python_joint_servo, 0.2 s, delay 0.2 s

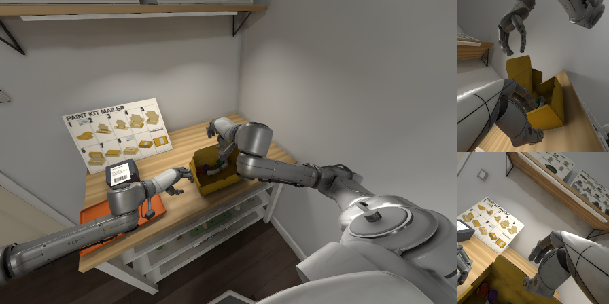R joints 28 49 -35 141 7 -82 58, 584 -199 1071, 47 6 -88, 87 12 47, 37, tips 15 27 133, 24 78 135, 6 82 135, -11 81 132. L joints 53 44 -84 105 0 -10 63, 573 -52 894, 19 -45 -87, -34 80 -49, 44, tips 14 -21 134, 25 -80 136, 6 -81 136, -12 -81 131. Torso joints 752. Base. Camera 129 -35 1457, 66 -32 -68, -43 -90 0
right.servo_j([0.489, 0.848, -0.620, 2.462, 0.120, -1.434, 1.010])
right.gripper.move(0.037)
right.move_thumb(0.015, 0.027, 0.133)
right.move_index(0.024, 0.078, 0.135)
right.move_middle(0.006, 0.082, 0.135)
right.move_ring(-0.011, 0.081, 0.132)
left.servo_j([0.923, 0.761, -1.459, 1.831, -0.002, -0.180, 1.096])
left.gripper.move(0.044)
left.move_thumb(0.014, -0.021, 0.134)
left.move_index(0.025, -0.080, 0.136)
left.move_middle(0.006, -0.081, 0.136)
left.move_ring(-0.012, -0.081, 0.131)
torso.move(0.752)
base.move(0.000, 0.000, 0.000)

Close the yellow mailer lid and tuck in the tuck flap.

right.servo_j([0.345, 0.827, -0.613, 2.461, -0.125, -1.262, 1.018])
right.gripper.move(0.043)
right.move_thumb(0.014, 0.021, 0.134)
right.move_index(0.025, 0.081, 0.135)
right.move_middle(0.007, 0.081, 0.135)
left.servo_j([0.880, 0.685, -1.448, 1.767, -0.022, -0.181, 1.071])
